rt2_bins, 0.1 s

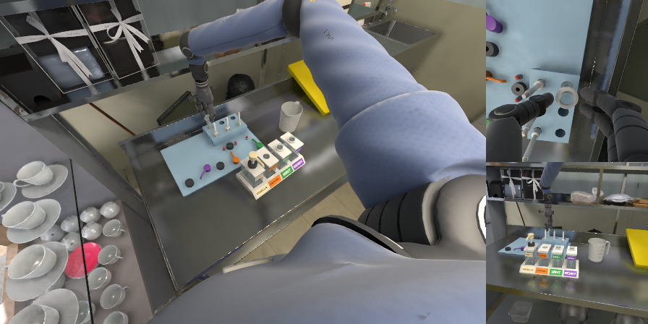R 934 -180 146, 0 0 -100, 97 24 0, 47, tips 0 -35 176, 15 34 178, -15 34 178. Head -24 53. Camera 128 -35 806, 54 -24 -81, -40 -92 0

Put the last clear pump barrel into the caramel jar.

0 128 127 127 128 128 128 192 128 129 128 128 127 128 128 127 128 128 128
